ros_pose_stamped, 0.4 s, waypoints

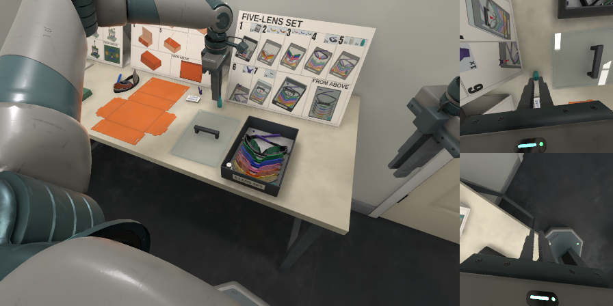R 547 -126 138, 0 0 -100, -82 -58 0, 12. L 658 429 50, -1 5 -100, -97 -23 -1, 13. Base. Camera 121 41 524, 54 33 -77, 52 -85 0
right_pose: {position: {x: 0.5471, y: -0.1264, z: 0.1383}, orientation: {x: 0.889, y: -0.459, z: 0.000, w: 0.000}}
right_gripper: {position: 0.0116}
left_pose: {position: {x: 0.6576, y: 0.4294, z: 0.0501}, orientation: {x: -0.784, y: 0.620, z: 0.019, w: 0.018}}
left_gripper: {position: 0.0125}
base: {forward: 0.0000, left: 0.0000, turn_left: 0.000}

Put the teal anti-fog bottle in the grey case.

right_pose: {position: {x: 0.5472, y: -0.1266, z: 0.1382}, orientation: {x: 0.889, y: -0.459, z: 0.000, w: 0.000}}
left_pose: {position: {x: 0.6575, y: 0.4290, z: 0.1018}, orientation: {x: -0.784, y: 0.620, z: 0.019, w: 0.018}}
left_gripper: {position: 0.0000}
